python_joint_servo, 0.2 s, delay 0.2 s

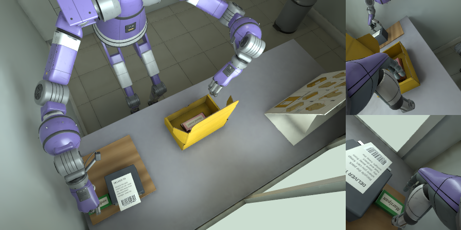R joints 73 44 -27 69 39 -66 4, 641 -432 78, -1 -16 -99, 100 -5 0, 44, tips 15 7 124, 15 87 125, 7 43 74, -10 40 66. L joints 66 51 -27 104 89 -90 -45, 463 220 130, -1 7 -100, -16 99 7, 62, tips 15 -8 124, 21 -85 125, 4 -86 125, -13 -86 122. Torso joints 414. Base. Camera 806 -221 935, -35 22 -91, 48 88 3
right.servo_j([1.272, 0.777, -0.470, 1.199, 0.689, -1.146, 0.066])
right.gripper.move(0.044)
right.move_thumb(0.015, 0.007, 0.124)
right.move_index(0.015, 0.087, 0.125)
right.move_middle(0.007, 0.043, 0.074)
right.move_ring(-0.010, 0.040, 0.066)
left.servo_j([1.155, 0.890, -0.476, 1.813, 1.545, -1.579, -0.791])
left.gripper.move(0.062)
left.move_thumb(0.015, -0.008, 0.124)
left.move_index(0.021, -0.085, 0.125)
left.move_middle(0.004, -0.086, 0.125)
left.move_ring(-0.013, -0.086, 0.122)
torso.move(0.414)
base.move(0.000, 0.000, 0.000)

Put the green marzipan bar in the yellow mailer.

right.servo_j([1.249, 0.728, -0.480, 1.090, 0.669, -1.037, 0.033])
right.gripper.move(0.041)
right.move_thumb(0.015, 0.010, 0.124)
right.move_index(0.015, 0.085, 0.125)
left.gripper.move(0.063)
left.move_index(0.021, -0.084, 0.125)
left.move_ring(-0.012, -0.085, 0.121)
